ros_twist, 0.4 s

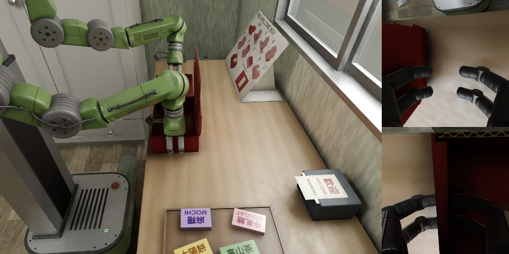R 488 -111 19, 0 0 -100, 1 100 0, 6, tips 18 -13 128, 18 9 125, -18 8 127, -18 -14 124. L 490 225 61, -5 -49 -87, -1 87 -49, 36, tips 18 26 131, 18 -26 131, -18 -26 131, -18 26 131. Base. Camera 500 -739 646, 5 76 -65, 100 -6 0

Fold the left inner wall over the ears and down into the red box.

right_twist: {linear: {x: 0.000, y: 0.000, z: 0.000}, angular: {x: 0.00, y: 0.00, z: 0.00}}
right_gripper: {position: 0.000}
right_thumb: {thumb_x: 0.000, thumb_y: 0.000, thumb_z: 0.000}
right_index: {index_x: 0.000, index_y: 0.000, index_z: 0.000}
right_middle: {middle_x: 0.000, middle_y: 0.000, middle_z: 0.000}
right_ring: {ring_x: 0.000, ring_y: 0.000, ring_z: 0.000}
left_twist: {linear: {x: -0.002, y: -0.127, z: 0.045}, angular: {x: -0.03, y: 0.01, z: 0.00}}
left_gripper: {position: 0.036}
left_thumb: {thumb_x: 0.000, thumb_y: 0.000, thumb_z: 0.000}
left_index: {index_x: 0.000, index_y: 0.000, index_z: 0.000}
left_middle: {middle_x: 0.000, middle_y: 0.000, middle_z: 0.000}
left_ring: {ring_x: 0.000, ring_y: 0.000, ring_z: 0.000}
cmd_vel: {linear: {x: 0.000, y: 0.000}, angular: {z: 0.000}}
